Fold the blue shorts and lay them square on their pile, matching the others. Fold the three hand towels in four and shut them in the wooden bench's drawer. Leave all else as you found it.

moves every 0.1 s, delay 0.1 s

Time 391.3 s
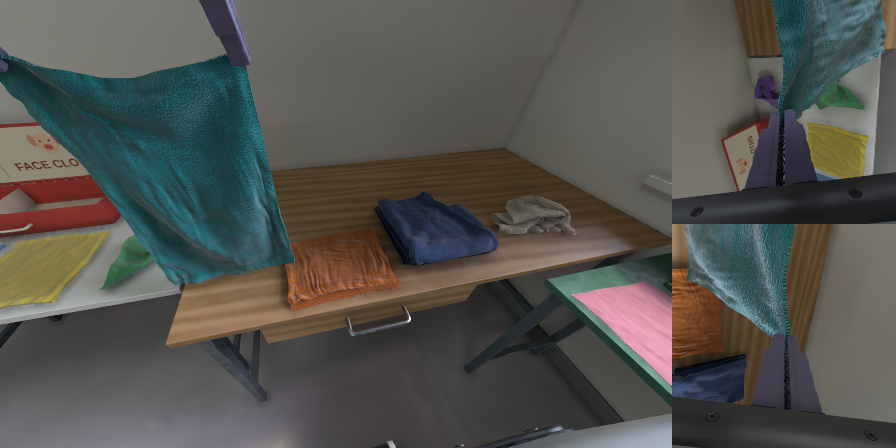C542 R471506339496578562483438577002e543479285 L406506326479578558517562423003e383496238 E488542

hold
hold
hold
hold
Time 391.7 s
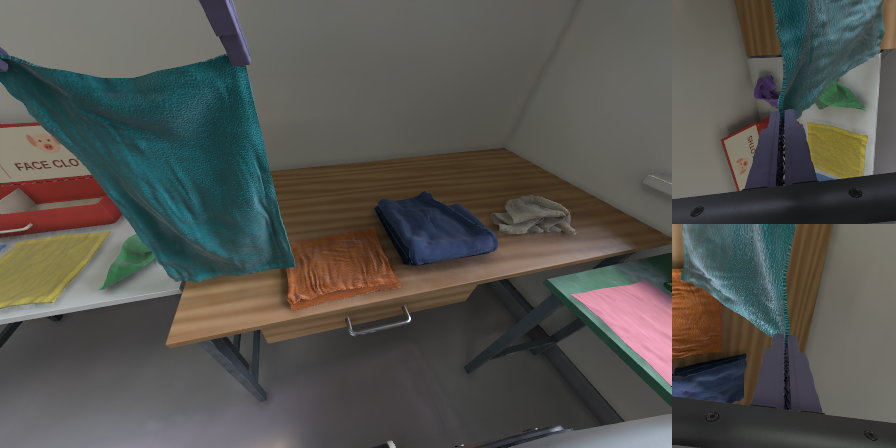C542 R471506339496578562483438577002e543479285 L406506326479578558517562423003e383496238 E488542

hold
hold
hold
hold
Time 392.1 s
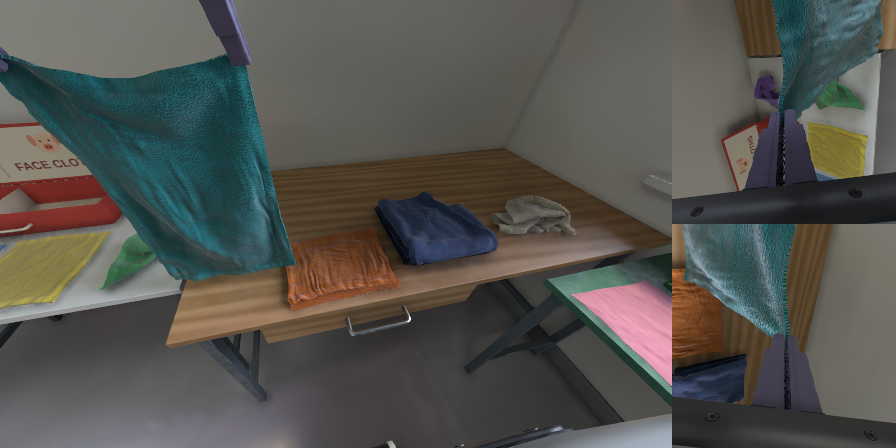C542 R471506339496578562483438577002e543479285 L406506326479578558517562423003e383496238 E488542

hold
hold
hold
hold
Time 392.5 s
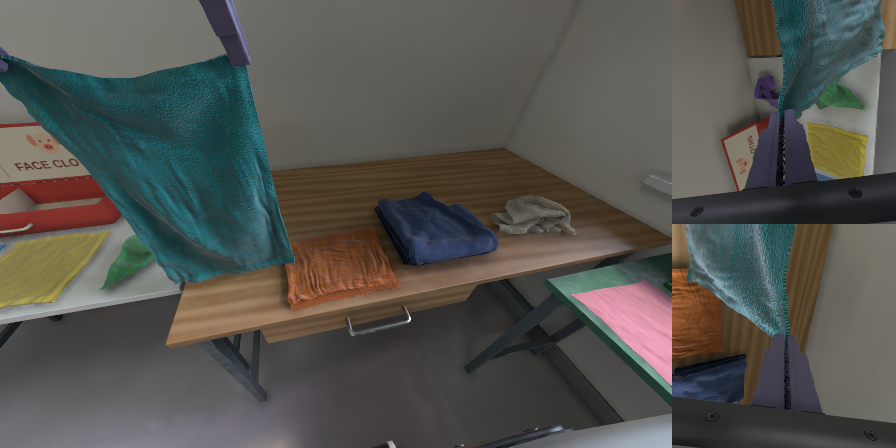C542 R471506339496578562483438577002e543479285 L406506326479578558517562423003e383496238 E488542

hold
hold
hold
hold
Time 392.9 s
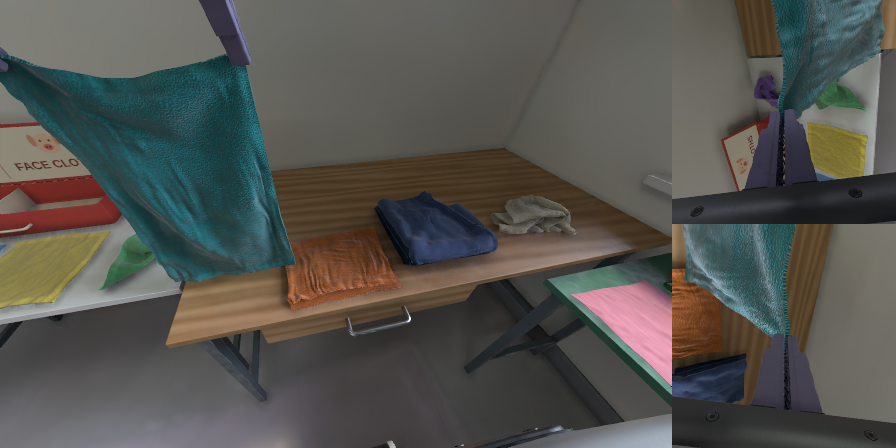C542 R471506339496578562483438577002e543479285 L406506326479578558517562423003e383496238 E488542

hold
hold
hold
R500500494 L500501494
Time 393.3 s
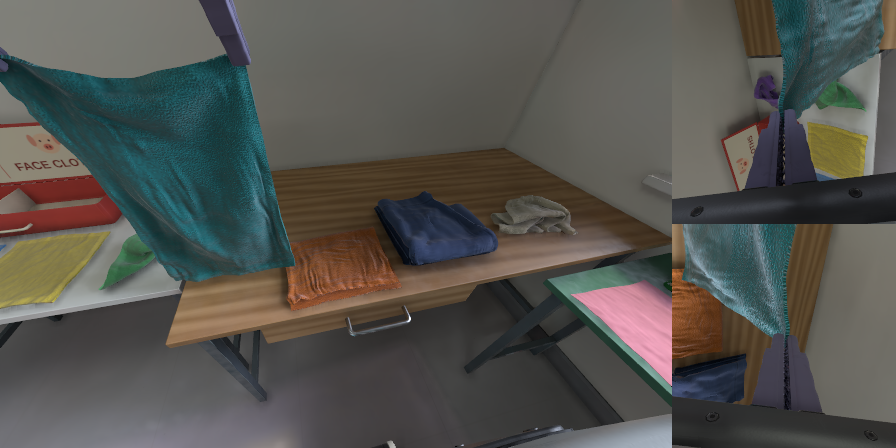C542 R471506339496578562483438577002e543479285 L406506326479578558517562423003e383496238 E488542

R501501488 L500502487
R501502481 L501502480
R502503477 L501503477
R502504476 L500504476
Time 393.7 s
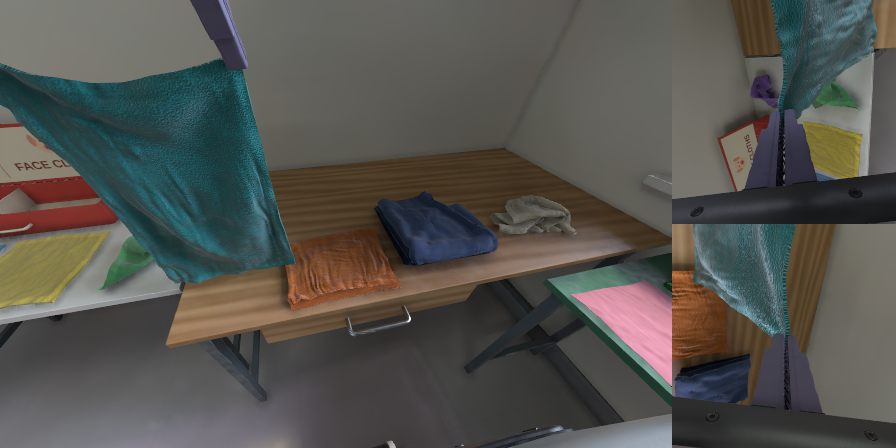C542 R471507332496578563483438576002e545478284 L406507318479578558517562423003e380498234 E488542

R502504476499500500500e505494494 L501504475
R502504475 L501504475
R502503476 L501503476
R501502481499500499500 L500503481
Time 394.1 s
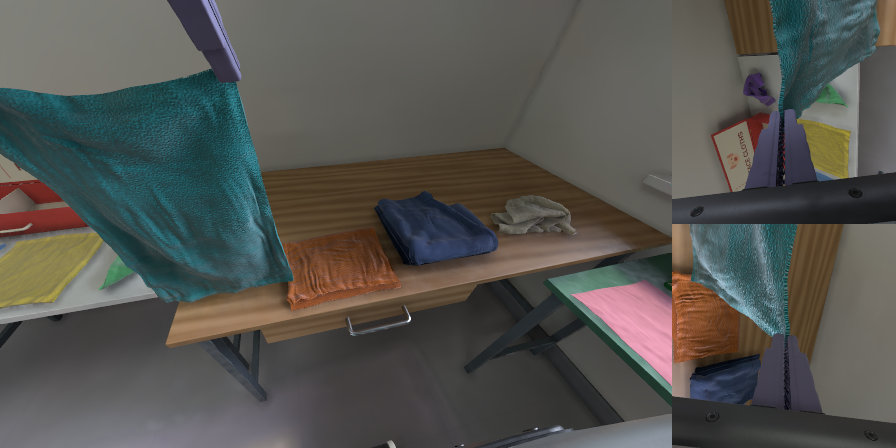C541 R472508322495578562484438577002e548476282 L406508308479578559517562423003e377501228 E488542

R501502487 L500502487
L500501494
L501501498
R500500500
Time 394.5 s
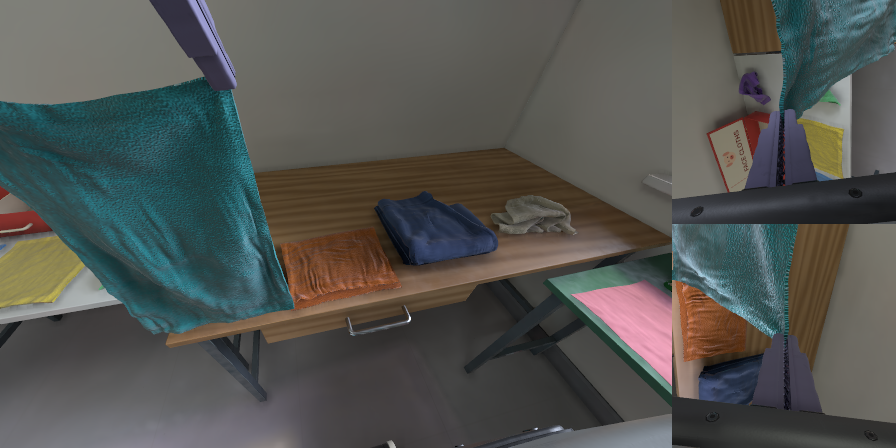C542 R472509318496579562483439577002e548475281 L407509304479578558517562423003e376502226 E488542

L500500500
hold
hold
hold
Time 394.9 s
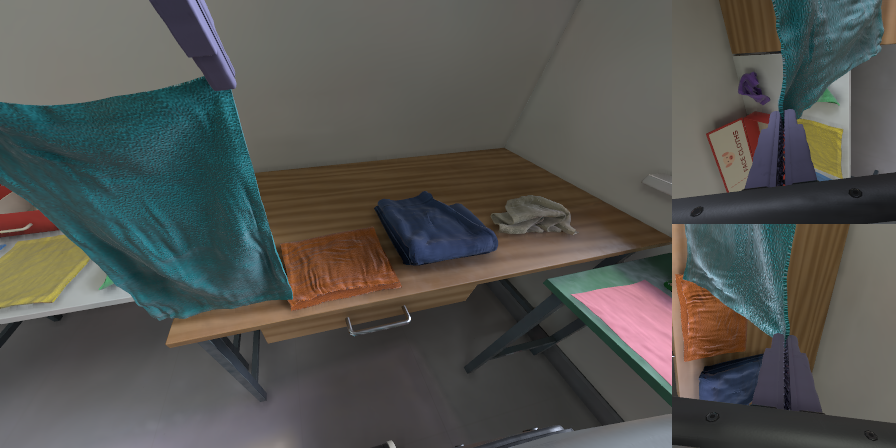C542 R472509318496579562483439577002e547475281 L407509304479578558517562423003e376502226 E488542

hold
hold
hold
hold
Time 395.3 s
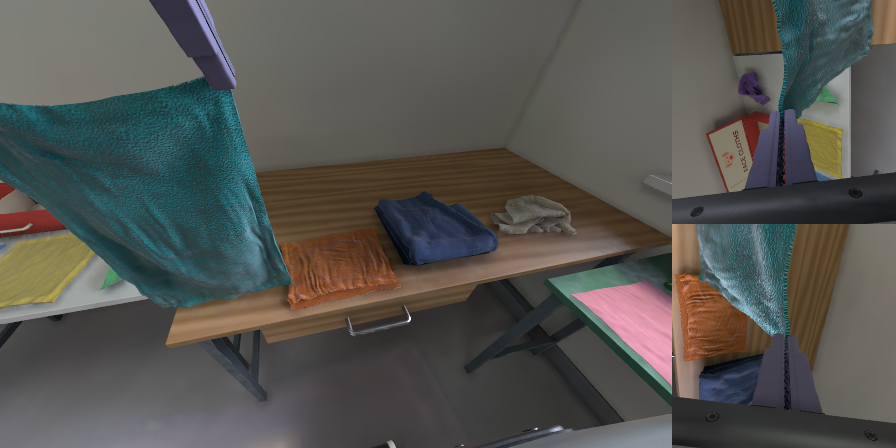C542 R472509318496579562483439577002e547475281 L407509304479578558517562423003e376502226 E488542

hold
hold
hold
hold
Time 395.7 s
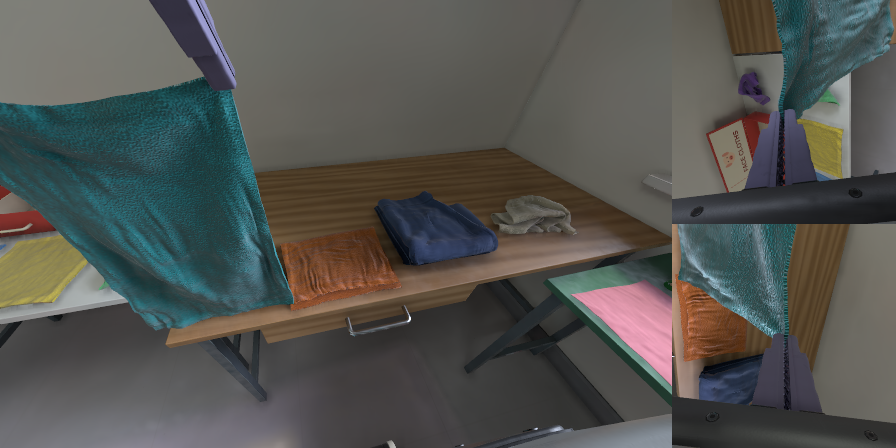C542 R472509318496579562483439577002e547475281 L407509304479578558517562423003e376502226 E488542

hold
R500505503 L499505503
R499511506 L498511506e497504497
R498517510 L497517511e497505498
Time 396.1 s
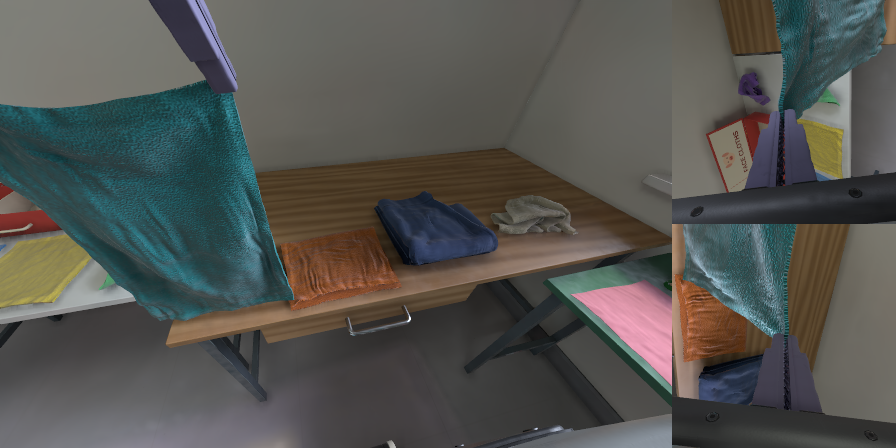C541 R472511319496579562483439577002e548476282 L406511305479578558517562423003e375503226 E488542

R497519513500500501500 L496520514500501500500
R496519516 L496521516
R496518518 L496520517
R496518519 L496518518
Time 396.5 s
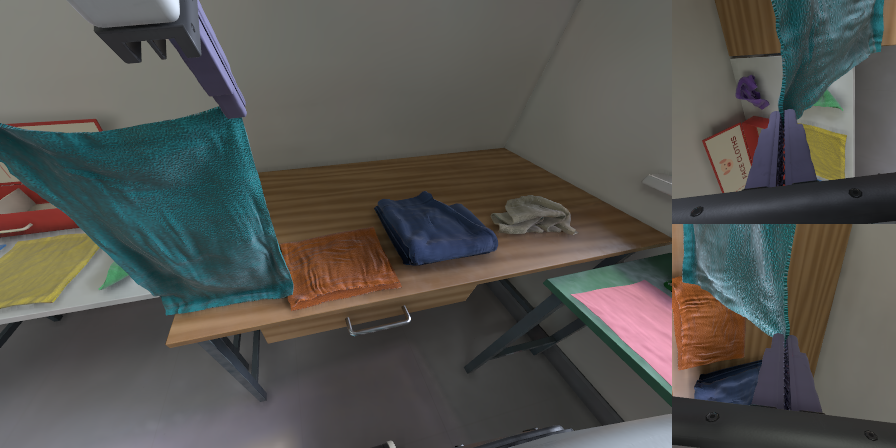C542 R471519326496579562484439577002e548480287 L405520312479579558516561423003e374506227 E488542

R496517519e498507507 L496517519
R496517519 L496517520
R496518519 L496518519
R496519519 L496519518
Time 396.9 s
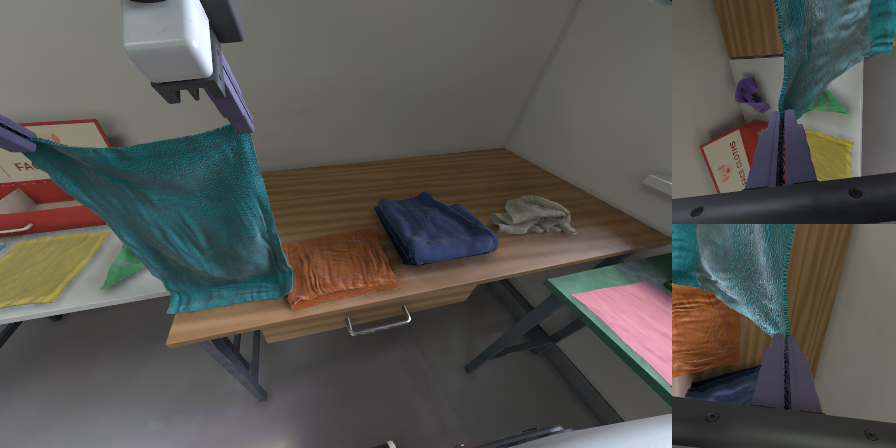C542 R469528335496579562484439577002e546484290 L403529321479579558516561423003e374509230 E488542

R496518518 L496519518
R497518518 L497518518
R496519518 L497518518
R496519518 L496519518
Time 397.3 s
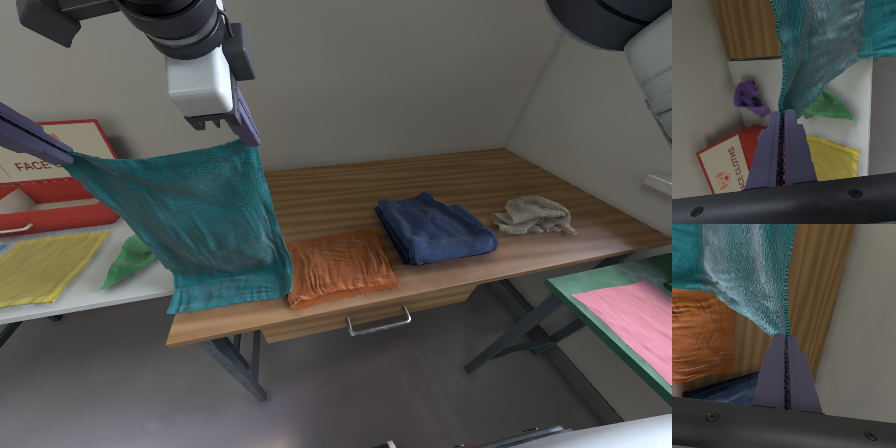C542 R467536343496579562484439577002e545489294 L401536328479579558516561423003e374512233 E488542

R496519518 L496519518e502503508
R497519518 L496518518e502502507
R497519518 L497518518
R496519518e495509504 L497519518
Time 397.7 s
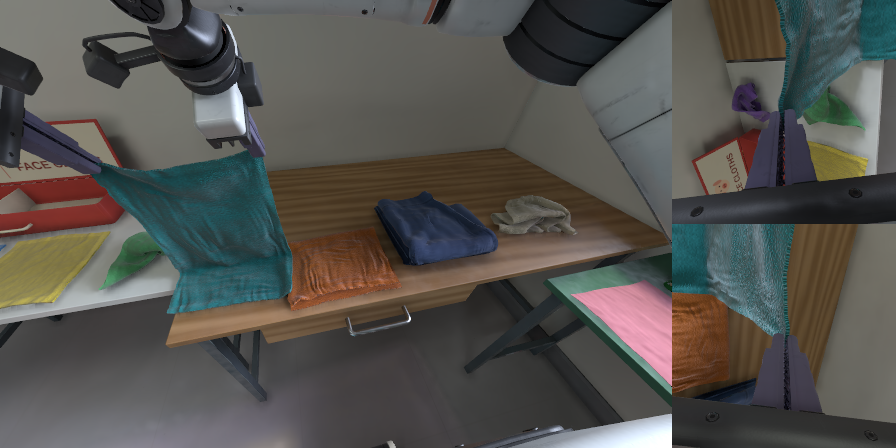C542 R466544350496579562484439577002e543494297 L400544336479579558516561423003e375513237 E488542

R496518518 L496519518
R496518517 L496518518
R496518518 L497518518
R497519519 L496519518
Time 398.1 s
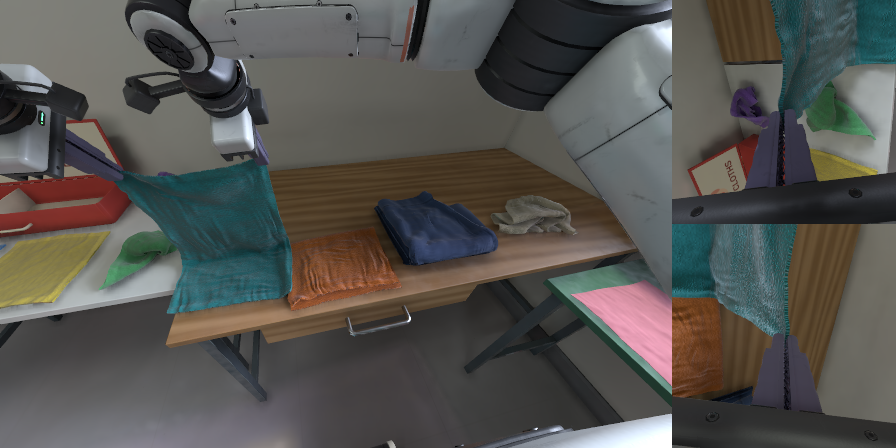C542 R464552358496579562484439577002e540499299 L398553344479579558516561423003e376516241 E488542

R497519518 L496519518
R496518518 L497518518
R496518518 L497518518
R497519518 L497518518
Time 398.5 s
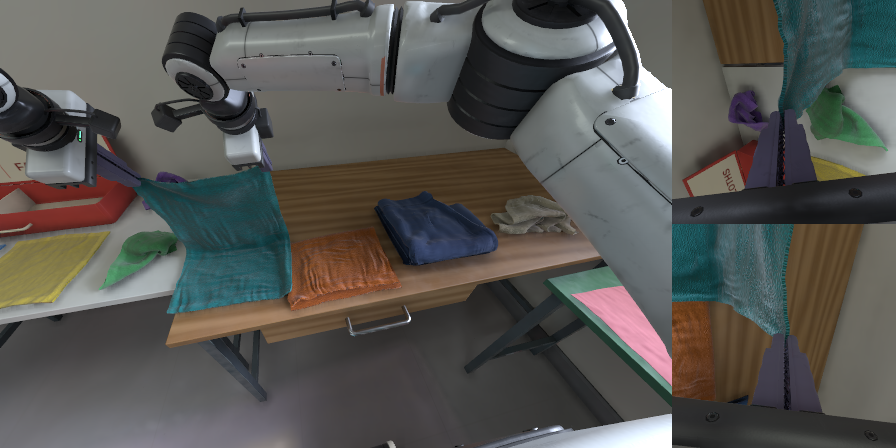C542 R463560366496579561484439577002e537506302 L397561352479579558516561423003e378519246 E488542

R497518518 L496518518
R497514514 L498514514e505501509
R498509509 L498509509
R499504504 L499504504
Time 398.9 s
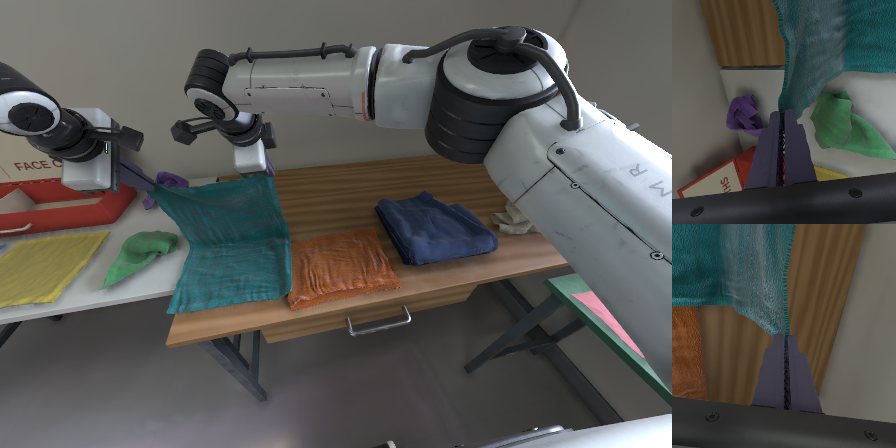C542 R461567373495579562484439577002e534511302 L395567359479579558516561423003e380520250 E488542

hold
R500500500 L500500500
hold
hold
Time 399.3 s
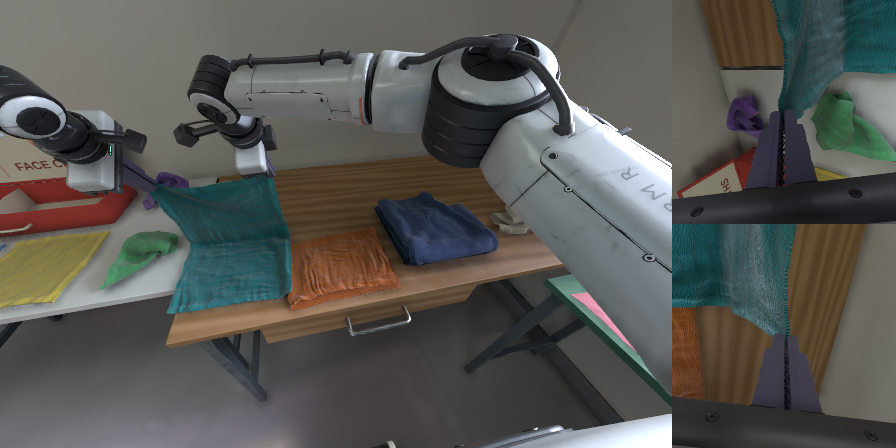C542 R461567373495579562484438577002e534511303 L395568359479579558516562423003e380520251 E488542

hold
hold
hold
hold
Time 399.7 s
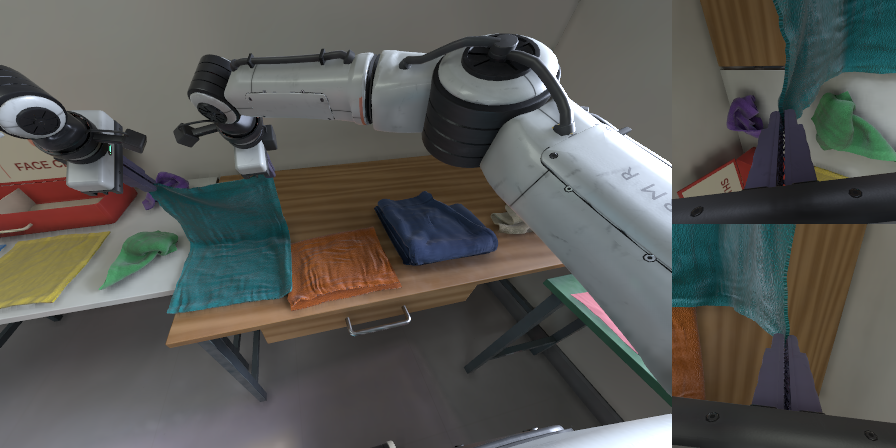C542 R461567373495579562484438577002e534511303 L395568359479578558516562423003e380520251 E488542

hold
hold
hold
hold
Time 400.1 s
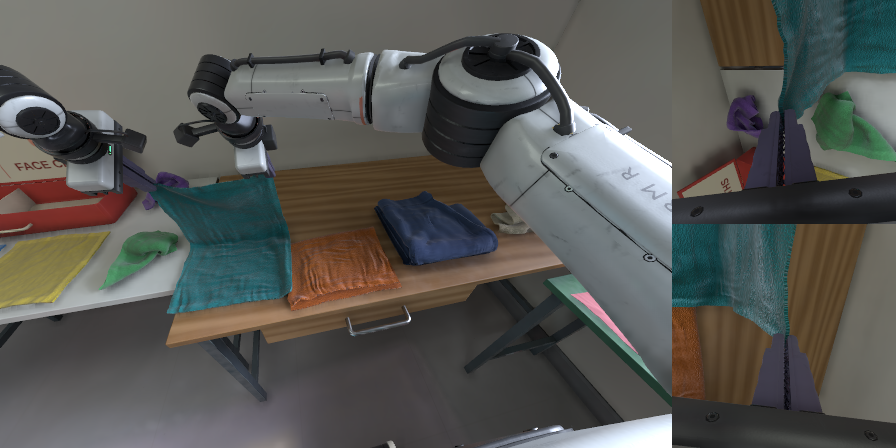C542 R461567373495579562484438577002e534511303 L395568359479578558516562423003e380520251 E488542

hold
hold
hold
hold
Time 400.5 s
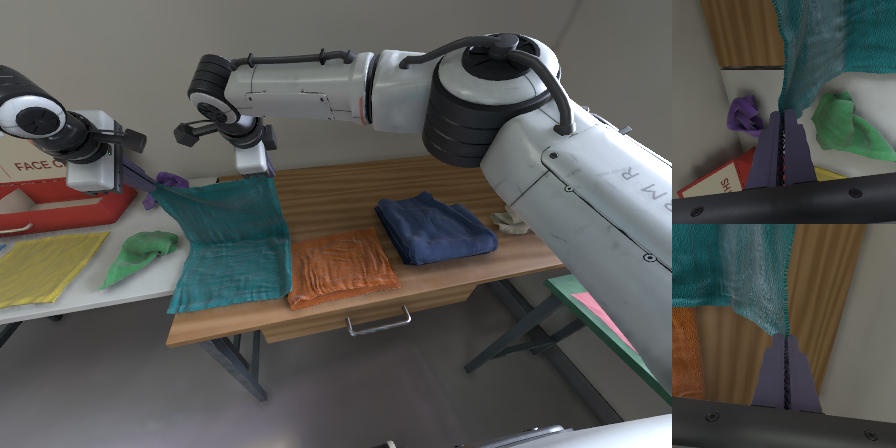C542 R461567373495579562484438577002e534511303 L395568359479578558516562423003e380520251 E488542

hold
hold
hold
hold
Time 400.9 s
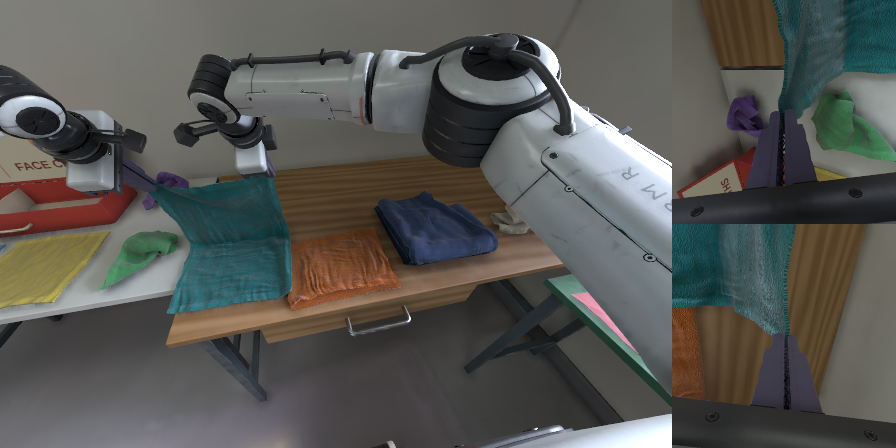C542 R461567373495579562484438577002e534511303 L395568359479578558516562423003e380520251 E488542

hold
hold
R501504496 L501504496
R503509492501500500500 L503509492
R504514488e509497502 L504514487501500500500
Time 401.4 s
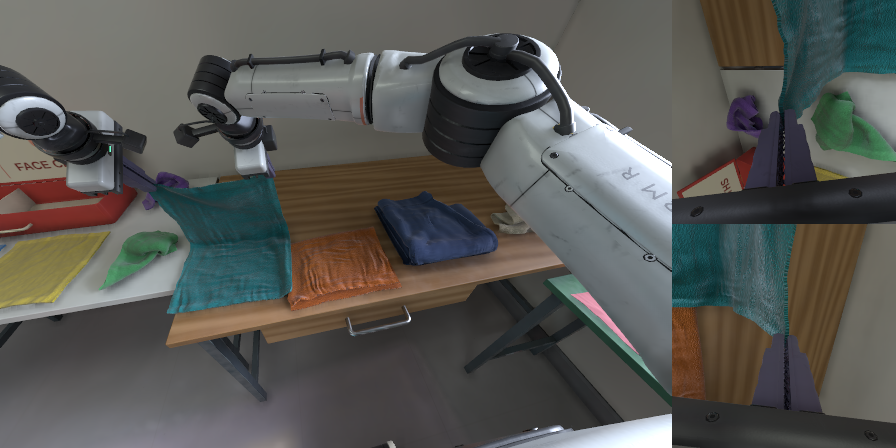C542 R462568372495578562484438577002e535511303 L396569358479579558516562423003e379521249 E488542

R505516484501499500500e509495502 L505517485502499500500
R505517483501499500500 L505518483502499500500
R506518483501500500500 L505518483
R505519483502500500500 L505519483501500501500
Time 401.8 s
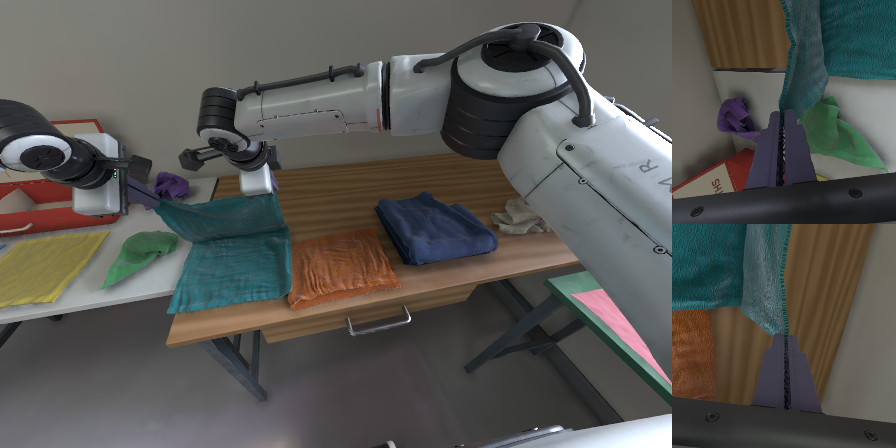C542 R464575365495577564484436575002e540510304 L398576351478577560516564425003e375524244 E488542

R505519483 L505519484502500501500
R505518483501500500500 L505518484
R505518484501500500500 L505518483501500500500
R505519484501500500500 L505518483501500500500
